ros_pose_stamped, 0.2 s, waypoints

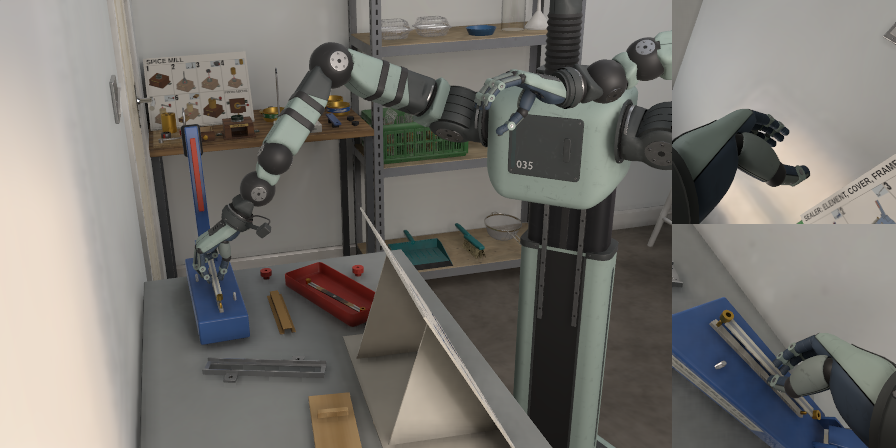R 524 -538 89, -1 -6 -100, 72 -69 3, 8, tips 12 29 105, 20 49 105, 5 49 105, -8 36 47. L 434 3 452, 59 -50 -64, -49 40 -77, 49, tips 12 -8 104, 17 -70 105, 4 -70 105, -11 -71 102. Base. Camera 1567 433 755, -78 -50 -37, -53 85 -4
right_pose: {position: {x: 0.5238, y: -0.5381, z: 0.0887}, orientation: {x: 0.920, y: 0.391, z: -0.018, w: 0.023}}
right_gripper: {position: 0.0078}
right_thumb: {thumb_x: 0.0122, thumb_y: 0.0290, thumb_z: 0.1047}
right_index: {index_x: 0.0199, index_y: 0.0493, index_z: 0.1051}
right_middle: {middle_x: 0.0048, middle_y: 0.0495, middle_z: 0.1050}
right_ring: {ring_x: -0.0082, ring_y: 0.0359, ring_z: 0.0470}
left_pose: {position: {x: 0.4338, y: 0.0028, z: 0.4523}, orientation: {x: -0.385, y: 0.819, z: -0.386, w: 0.178}}
left_gripper: {position: 0.0491}
left_thumb: {thumb_x: 0.0124, thumb_y: -0.0085, thumb_z: 0.1041}
left_index: {index_x: 0.0173, index_y: -0.0701, index_z: 0.1053}
left_middle: {middle_x: 0.0038, middle_y: -0.0703, middle_z: 0.1054}
left_ring: {ring_x: -0.0107, ring_y: -0.0711, ring_z: 0.1021}
base: {forward: 0.0000, left: 0.0000, turn_left: 0.000}

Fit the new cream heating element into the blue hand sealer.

right_pose: {position: {x: 0.5240, y: -0.5381, z: 0.0891}, orientation: {x: 0.919, y: 0.393, z: -0.022, w: 0.025}}
right_gripper: {position: 0.0000}
right_thumb: {thumb_x: 0.0132, thumb_y: 0.0387, thumb_z: 0.1018}
right_index: {index_x: 0.0191, index_y: 0.0449, index_z: 0.1037}
right_middle: {middle_x: 0.0047, middle_y: 0.0453, middle_z: 0.1032}
left_pose: {position: {x: 0.4337, y: 0.0026, z: 0.4524}, orientation: {x: -0.384, y: 0.819, z: -0.386, w: 0.179}}
left_gripper: {position: 0.0495}
left_thumb: {thumb_x: 0.0125, thumb_y: -0.0083, thumb_z: 0.1041}
left_index: {index_x: 0.0173, index_y: -0.0703, index_z: 0.1053}
left_middle: {middle_x: 0.0038, middle_y: -0.0705, middle_z: 0.1054}
left_ring: {ring_x: -0.0107, ring_y: -0.0713, ring_z: 0.1021}
base: {forward: 0.0001, left: 0.0002, turn_left: 0.000}
